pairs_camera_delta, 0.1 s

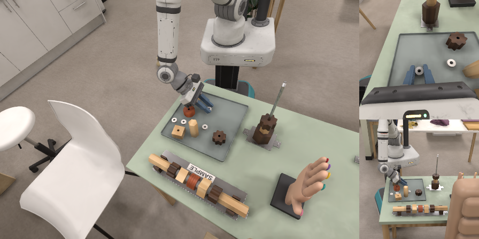R 120 -49 790, 74 58 33, -41 78 -47, 21. Camera 656, -14 -56 -82

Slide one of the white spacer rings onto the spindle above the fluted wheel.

position x=+0 y=-1 z=-2 rotation rx=+0.1 ry=-0.1 rz=+0.0 grip=-21
